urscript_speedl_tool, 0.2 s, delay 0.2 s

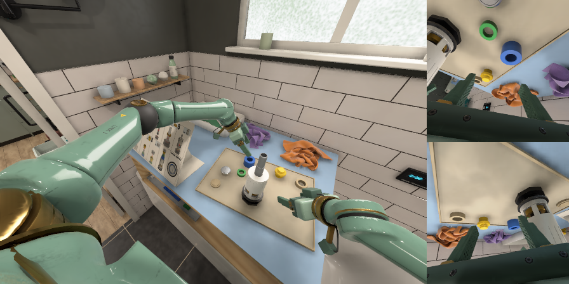R 267 448 255, -9 75 66, -99 1 -15, 74. L 154 420 485, 56 82 -9, 13 2 99, 80. Base. Camera 1444, 0 63 78, 100 0 0

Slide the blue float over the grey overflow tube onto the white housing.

speedl(in_tool([-0.090, -0.127, 0.016, 0.18, 0.37, 0.32]), a=5) # right
rq_move(85) # right
speedl(in_tool([0.022, 0.012, 0.081, -0.26, 0.08, -0.39]), a=5) # left
rq_move(69) # left
set_base([0.000, 0.000, 0.00])
